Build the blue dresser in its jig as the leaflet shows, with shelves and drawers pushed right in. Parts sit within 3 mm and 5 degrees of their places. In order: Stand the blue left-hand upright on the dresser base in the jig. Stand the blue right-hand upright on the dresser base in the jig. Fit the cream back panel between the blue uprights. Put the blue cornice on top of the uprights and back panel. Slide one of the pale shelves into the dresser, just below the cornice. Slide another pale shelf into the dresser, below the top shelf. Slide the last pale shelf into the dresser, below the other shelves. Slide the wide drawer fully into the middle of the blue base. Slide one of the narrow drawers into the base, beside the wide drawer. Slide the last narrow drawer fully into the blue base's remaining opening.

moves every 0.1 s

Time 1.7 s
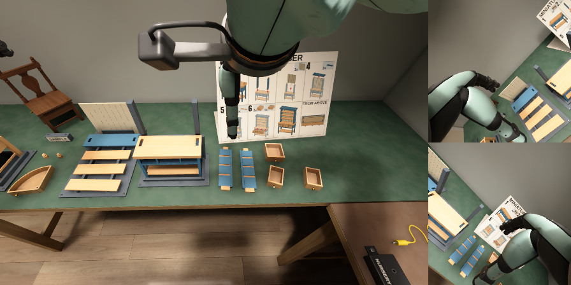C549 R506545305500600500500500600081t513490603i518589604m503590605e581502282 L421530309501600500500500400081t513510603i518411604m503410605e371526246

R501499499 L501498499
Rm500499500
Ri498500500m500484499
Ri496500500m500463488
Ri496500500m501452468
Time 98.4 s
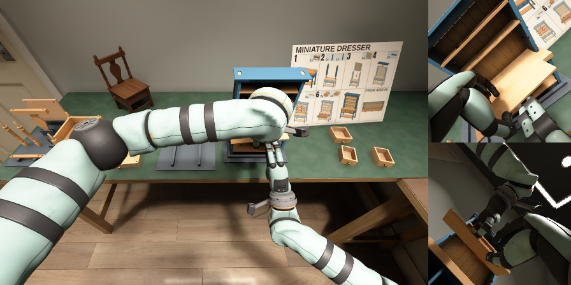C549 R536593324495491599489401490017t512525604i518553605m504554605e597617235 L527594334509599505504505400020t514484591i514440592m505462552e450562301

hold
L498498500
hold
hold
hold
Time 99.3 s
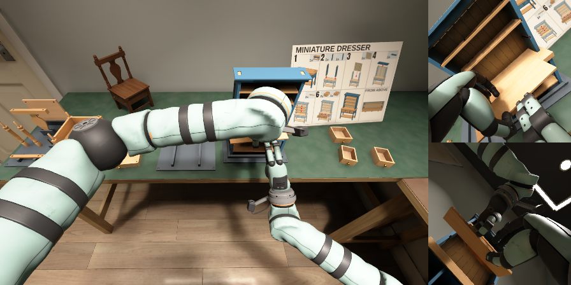C549 R536593327494488599487402487017t512525604i518553605m504554605e597616237 L527594334509599505504505400020t514484591i514440592m505462552e449562301

R497497511501500499500
R498497507t500503500i500497500m500498500
R499497503t500505500i500495500m500496500 L499498498
R500498501
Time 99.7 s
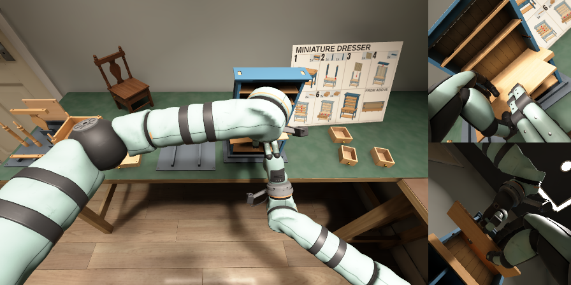C549 R535592331494487599486402486013t512527605i518551605m504552605e596616241 L527594334509599505504505400020t514484591i514440592m505462552e449562301

Rt500505500i500495500m500496500
Rt500505500i500495500m500496500
Rt500505500i500495500m500496500
Rm500496500
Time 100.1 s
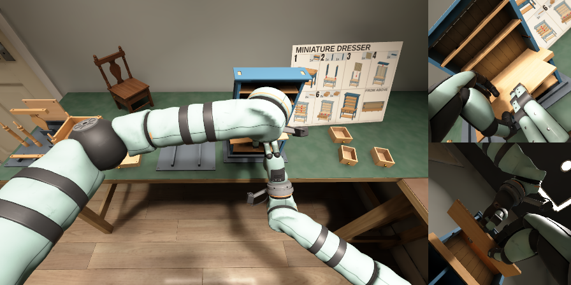C549 R535592331494487599486402487004t512531605i518547606m504548605e596616241 L527594334509599505504505400020t514484591i514440592m505462552e449562301

Rt500500499i500500499m500496500 Lt499493498i501508497
R498498499m500495500 L498498499t500498499i501503499
R497499499t501506498i499495498m500500499 Lt500501500i500499500
Rt501513497i499491498m500500499 L498499498t500502500
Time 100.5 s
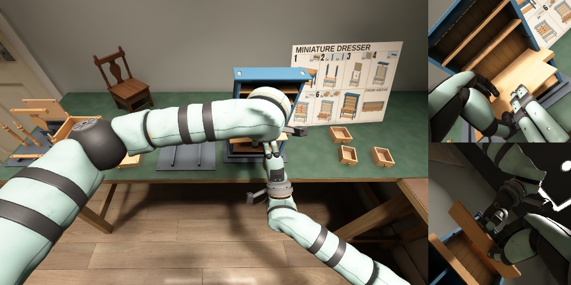C549 R535592331494487599486402487003t512530605i518546605m504544605e596616241 L526593334509599505504505400020t514484591i514440592m505462552e449562301

Rt502519494i499488496m500498498 L498498498t500503500i500498500
Rm500495498 L498495499t499505500i499494500m500501502
R500497500m500494497 L499491499t499506500i499492500m500501506
R504495504499501503500 L498485498t498504500m500502506
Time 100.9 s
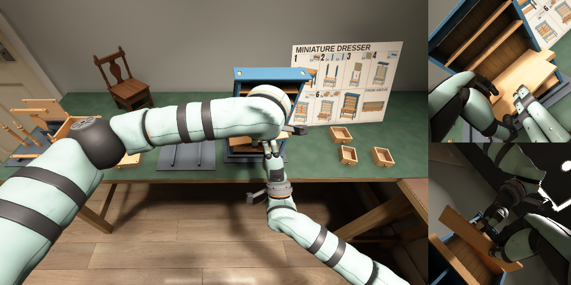C549 R535592331494487599486402487000t512533605i518545606m503546605e596616241 L526592334509599505504505400027t513489591i514435592m505463554e449561301

R508493510498502505500e498499508 L497481497t499502500m500501506
R511492518498504506500e497498512 L498483498m500500505
R513491522498504507500 L498487499
R509492517499503505500
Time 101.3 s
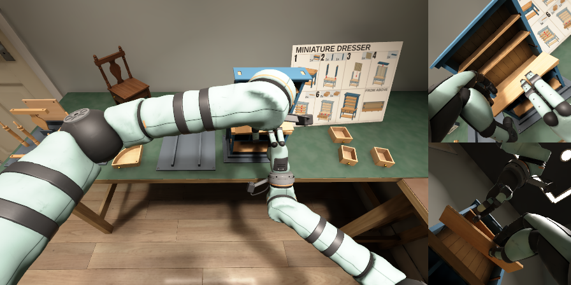C549 R540590339500490599495401490000t512533605i518545606m503546605e594616245 L525586334509599505504505400031t512491591i513431592m505464561e449557302

R504495510499502503500 L499497498
R501497504
hold
hold
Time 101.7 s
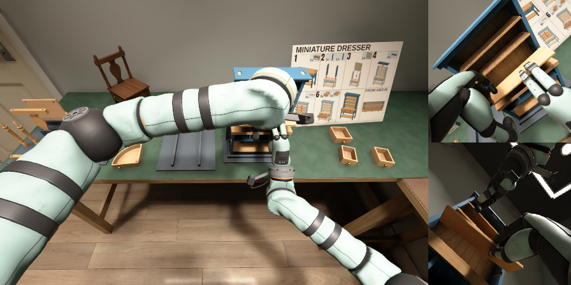C549 R542589342502491600497400491000t512533605i518545606m503546605e593616247 L525585334509599505504505400031t512491591i513431592m505464562e449557302

R499498500500498502500
R498498501501496505500
R498498501501496506500
R499498501500496505500
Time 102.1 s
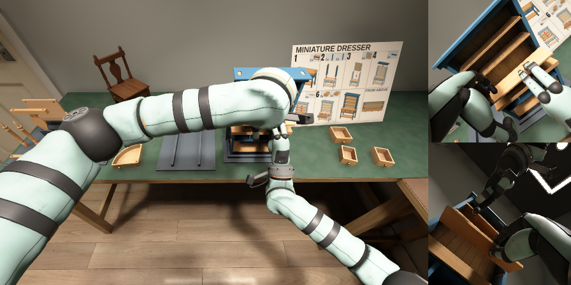C549 R541589342498490599504401490000t512533605i518545606m503546605e593615248 L525585334509599505504505400031t512491591i513431592m505464562e449557302

R499498500500497503500
hold
hold
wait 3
R498498499
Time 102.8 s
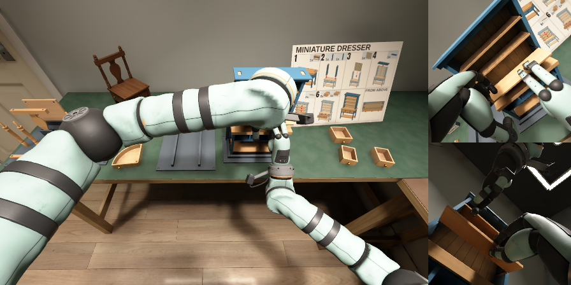C549 R541589342496490599507401490000t512533605i518545606m503546605e593615248 L525585334509599505504505400031t512491591i513431592m505464562e449557302

hold
R499498499
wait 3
R500498499
R500498500
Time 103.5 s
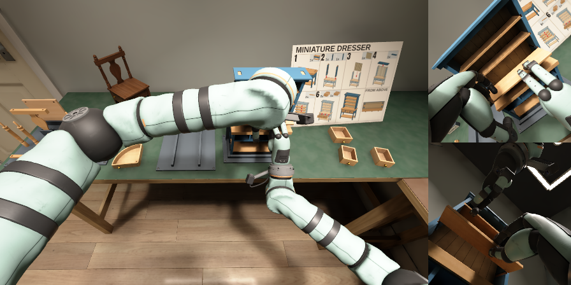C549 R541588343496490599507401490000t512533605i518545606m503546605e593615248 L525585334509599505504505400031t512491591i513431592m505464562e449557302

R500498502t503516494i499488495
R499498505
R499499506
R499499503
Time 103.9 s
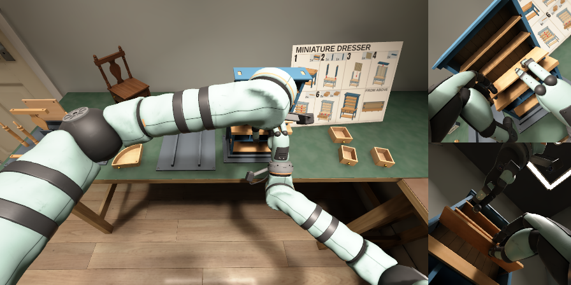C549 R541589345496490599507401490000t513533605i520544606m503546605e593615250 L525585334509599505504505400031t512491591i513431592m505464562e449557302

R499498500
hold
hold
R499498503
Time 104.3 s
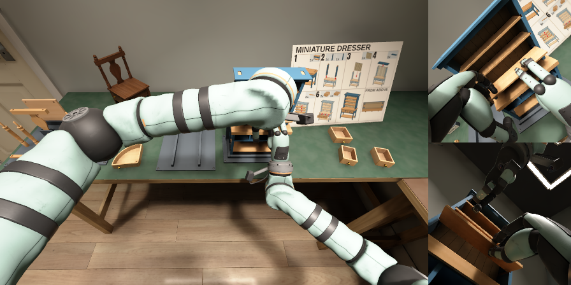C549 R541588345496490599507401490000t513532605i520544605m503546605e593615250 L525585334509599505504505400031t512491591i513431592m505464562e449557302

R499498508499501500500
R499498514498501500500
R499498517498500500500
R499498512498500500500
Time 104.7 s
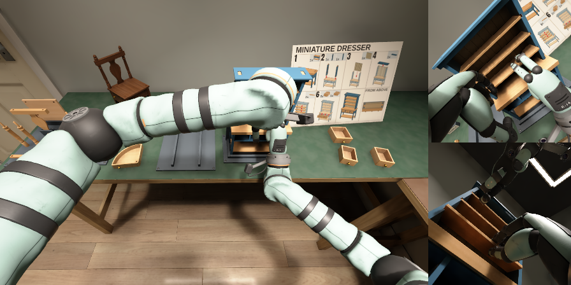C549 R541588352496492600507401492000t513532605i520544606m503546605e591614254 L525585334509599505504505400031t512491591i513431592m505464562e449557302

R499498506t502512496i497491496m501496498
R500498502t501504499i499497499m500499499
R500498501t500499500i501500500m500501500
Rt500499500i501501500
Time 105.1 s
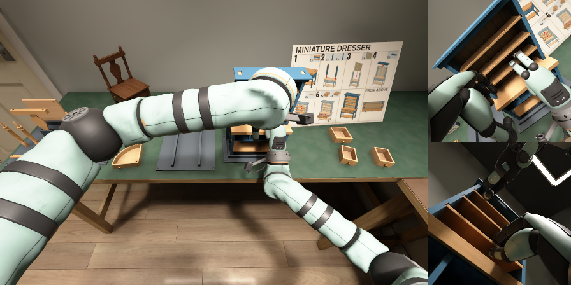C549 R542588353496493600507401493003t513531605i520545606m503547605e590613256 L525585334509599505504505400031t512491591i513431592m505464562e449557302

Rt500498500i501502500m500502500
Rt500498500i500503500m500503500
Rt500495500i500507500m500506500
Rt500495499i499507499m500506500
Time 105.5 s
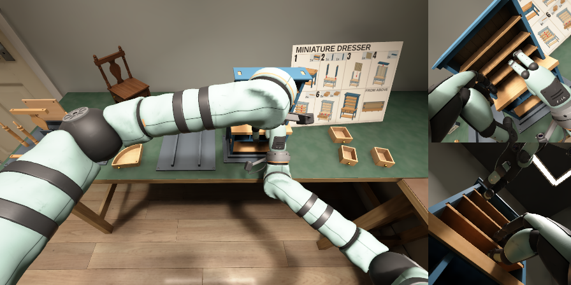C549 R542588353496493600507400493010t512528605i520550606m503551605e590613255 L525585334509599505504505400031t512491591i513431592m505464562e449557302

Rm500504500
Ri498503500
hold
hold
R499498498
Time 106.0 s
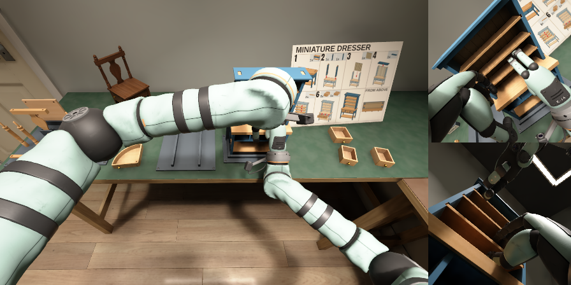C549 R542588353496493600507401493017t513525604i518554605m503554605e590613255 L525585334509599505504505400031t512491591i513431592m505464562e449557302

R499498493
R500499487
R504500479499499497500
R511502474498497493500t500496500i500503500m500504500e527494481
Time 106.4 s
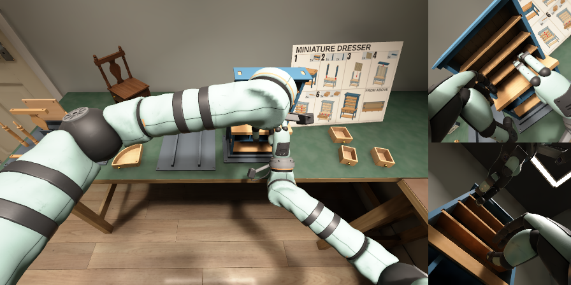C549 R543589346495495600504400495017t513525604i518554606m503554605e593614251 L526585333509599505504505400031t512491591i513431592m505464562e449557301

R526507478494494487500t500491500i500509500m500509500e547477480
R540512485491492480500t500486500i500514500m500514500e560458481
R548512492490490475500t500483500i500517500m500516500
R550512498489489473500t500481500i500518500m500518500
